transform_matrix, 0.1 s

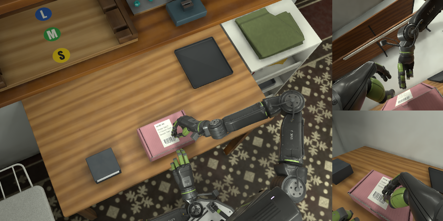R 493 -107 120, 7 49 -87, 99 -13 1, 0, tips 16 41 124, 24 52 126, 6 52 125, -10 41 62, -22 40 56. L 406 -52 152, 82 -40 -41, -40 11 -91, 30, tips 15 -25 125, 23 -69 126, 6 -69 126, -10 -40 66, -21 -39 60. Base. Camera 241 292 1526, 24 -29 -93, -66 -75 6
right matrix: 0.113 0.991 0.073 0.493 0.861 -0.135 0.490 -0.107 0.495 0.008 -0.869 0.120; gripper: 0.000; thumb: 0.016 0.041 0.124; index: 0.024 0.052 0.126; middle: 0.006 0.052 0.125; ring: -0.010 0.041 0.062; little: -0.022 0.040 0.056
left matrix: -0.411 -0.403 0.818 0.406 -0.908 0.105 -0.405 -0.052 0.077 -0.909 -0.409 0.152; gripper: 0.030; thumb: 0.015 -0.025 0.125; index: 0.023 -0.069 0.126; middle: 0.006 -0.069 0.126; ring: -0.010 -0.040 0.066; little: -0.021 -0.039 0.060
base: 0.000 0.000 0.000

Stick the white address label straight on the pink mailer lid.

right matrix: 0.166 0.981 0.097 0.488 0.854 -0.192 0.484 -0.146 0.493 0.002 -0.870 0.140; gripper: 0.010; thumb: 0.016 0.034 0.124; index: 0.024 0.061 0.126; middle: 0.006 0.060 0.125; ring: -0.010 0.042 0.065; little: -0.022 0.040 0.058
left matrix: -0.353 -0.403 0.844 0.415 -0.933 0.079 -0.352 -0.040 0.075 -0.912 -0.404 0.162; gripper: 0.036; thumb: 0.015 -0.022 0.125; index: 0.023 -0.072 0.126; middle: 0.006 -0.073 0.126; ring: -0.010 -0.041 0.065; little: -0.021 -0.039 0.059
